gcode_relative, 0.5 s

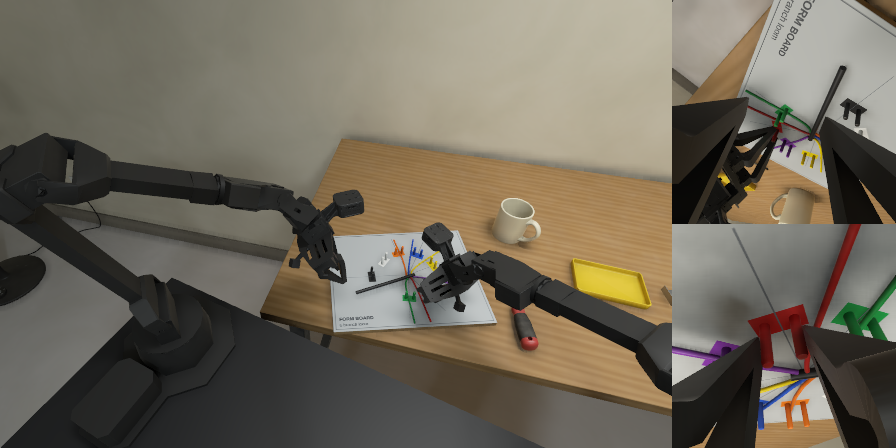R 404 61 836, 26 40 -88, -83 55 0, 23. L 278 225 948, 17 -47 -86, 75 63 -20, 40. Camera -133 36 1511, 65 31 -69, 44 -90 0

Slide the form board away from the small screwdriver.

T1 G91 G1 X29.2 Y33.3 Z-0.3 A-0.2 B0.0 C-0.2 S12.2
T2 G91 G1 X-0.5 Y0.4 Z0.5 A0.1 B0.1 C-0.1 S39.7
